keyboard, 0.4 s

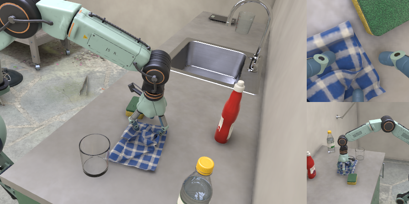R 44 539 648, 1 97 22, 94 -9 33, 68, tips 0 -43 146, 36 21 147, -37 21 146. Camera 1469, 6 56 82, 99 -11 0

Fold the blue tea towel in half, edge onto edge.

> r1 w2 e1 x14 thumb 0 1 -1 index -6 -3 -1 middle 14 -7 -2
